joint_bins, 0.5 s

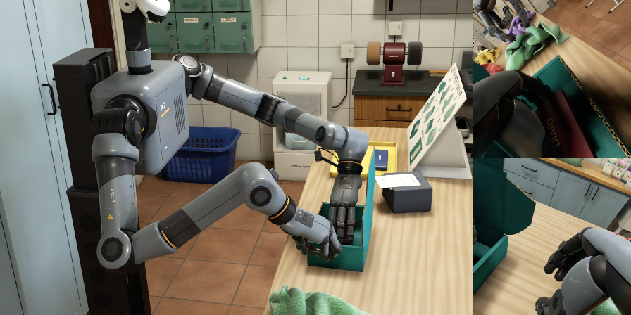R joints 7 38 4 120 45 -81 30, 554 -302 962, 1 31 -95, 100 -5 0, 32, tips 17 22 123, 26 71 125, 6 71 124, -13 40 67. L joints 59 25 -53 80 85 -66 -40, 585 -74 897, 0 -3 -100, 4 100 -3, 96, tips 17 14 121, 29 -103 124, 6 -103 125, -18 -103 121. Torso joints 657. Base. Camera 703 -1454 1688, -24 89 -39, 97 24 -5

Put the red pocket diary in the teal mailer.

128 128 128 128 128 128 128 86 128 128 128 128 128 128 128 128 128 128 128 128 122 121 124 115 125 136 117 228 128 128 128 128 128 128 128 128 128 128 129 128 128 128 128 128
